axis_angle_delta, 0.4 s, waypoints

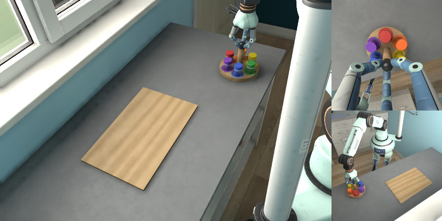R 614 -82 146, 1 0 -100, -15 -99 0, 19, tips 0 -17 146, 16 9 146, -14 8 146. Base. Camera -308 482 854, 68 -16 -72, -29 -96 -6

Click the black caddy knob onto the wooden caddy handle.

position: 0.0 0.0 -1.0; rotation: 0.60 -0.08 -0.79 0.6; gripper: 0.4; thumb: 0.0 1.3 -0.6; index: -1.8 -0.9 -1.0; middle: 1.7 -1.1 -1.0
base: 0.0 0.0 0.0
